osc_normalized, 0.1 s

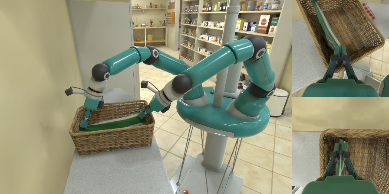R 707 -385 1012, 36 -23 -90, -65 -75 -7, 3. L 537 -204 1031, 14 -70 -70, -96 -28 8, 2. Camera 1051 191 1426, -73 -53 -43, -58 82 -3

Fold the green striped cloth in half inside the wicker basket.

[-0.035, -0.039, -0.050, 0.050, 0.019, -0.010, 0.88, -0.023, -0.033, -0.047, 0.006, 0.052, 0.018, 1.00]
